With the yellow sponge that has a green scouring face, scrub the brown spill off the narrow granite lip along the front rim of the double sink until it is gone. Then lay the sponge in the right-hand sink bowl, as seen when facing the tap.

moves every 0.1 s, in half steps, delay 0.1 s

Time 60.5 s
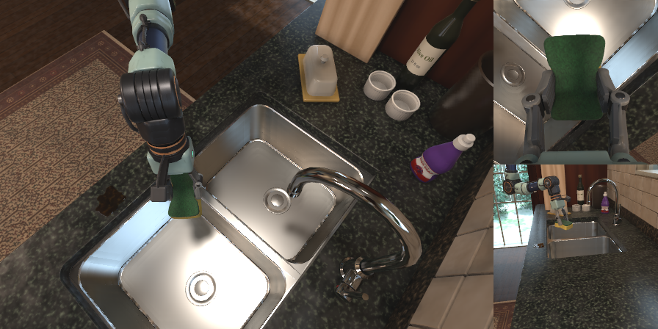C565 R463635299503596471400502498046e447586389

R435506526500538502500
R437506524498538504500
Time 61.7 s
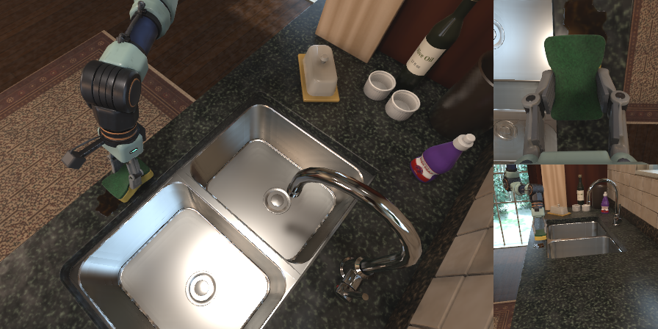C565 R428644311478594474423500564046e455583401

R474534497
R482530496
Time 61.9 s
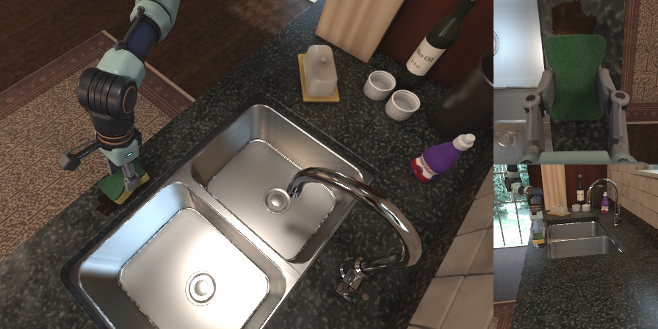C565 R425647311478594474425500566046e456583399

R488526496
hold
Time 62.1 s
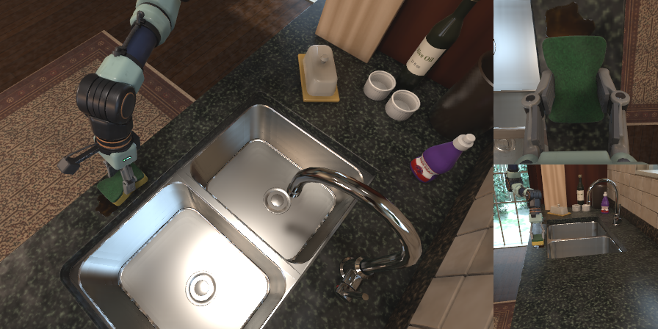C565 R424650310478594474425500566047e456584398

R496508498
hold
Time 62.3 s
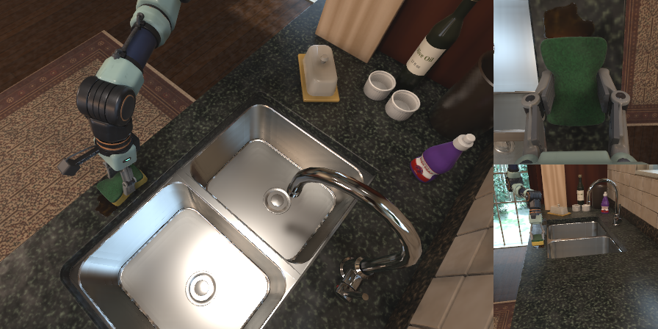C565 R424650310478594474425500566047e457584398

R498506500
R496506500
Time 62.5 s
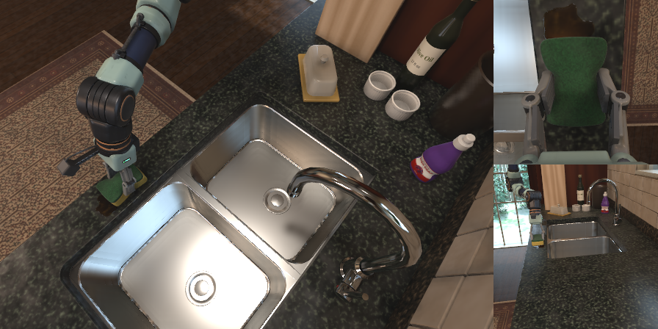C565 R424650310477594474425500566047e457584398

R488506492
R477506481
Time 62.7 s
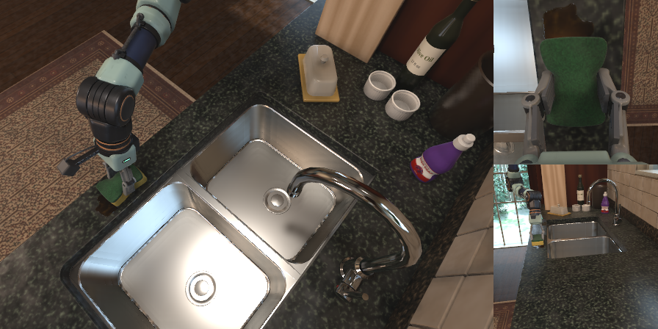C565 R423650310477594474425500566047e457584398

R461504463
R451504447
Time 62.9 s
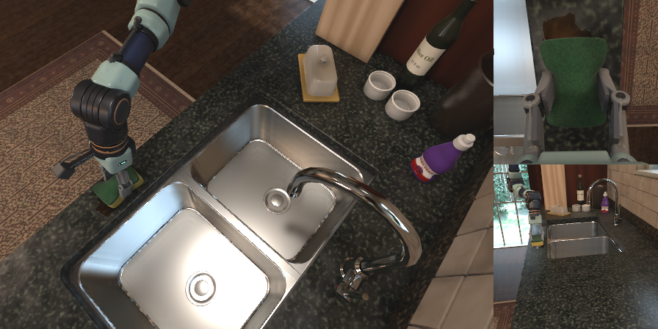C565 R420651307478594474425500566047e456585394

R444504436
R448502439
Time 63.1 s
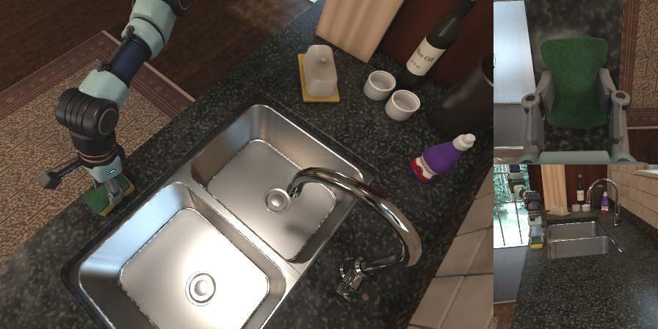C565 R414651301478594474425500566047e455586386

R463502447
R481504459
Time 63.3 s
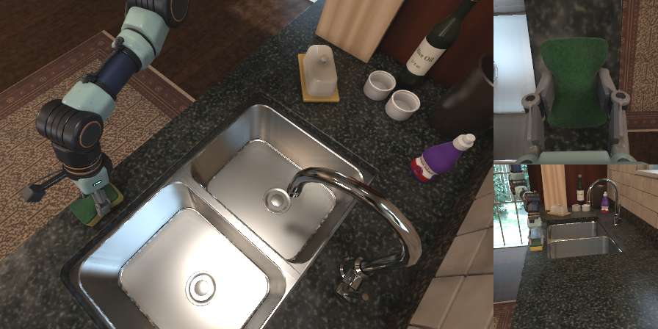C565 R410650295478594474425500566046e452587380

R507504480
R526504503
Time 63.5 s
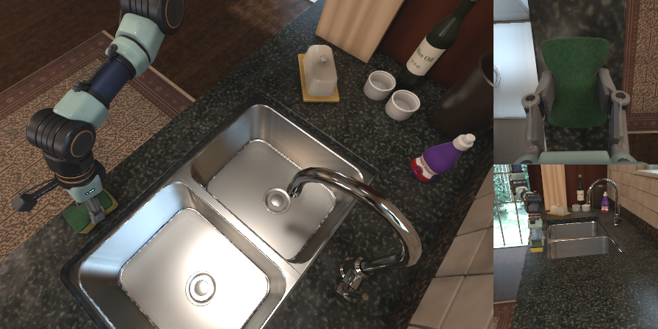C565 R409650293477594474425500566046e452587379

R543504529
R553506549
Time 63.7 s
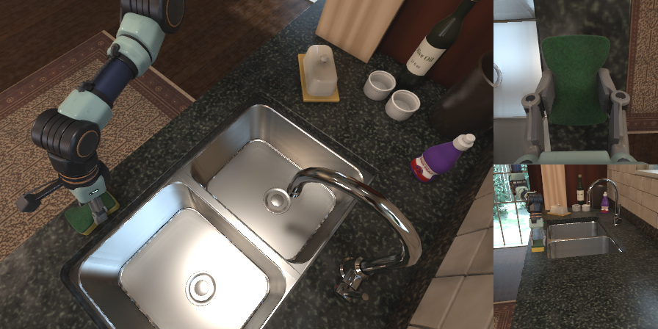C565 R412650293477594474425500566046e452587379

R558506566
R554506564
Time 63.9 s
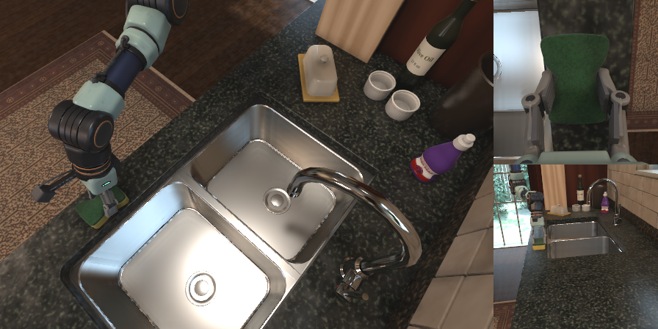C565 R419650300477594474425500566046e454586388

R540506557
R523502543
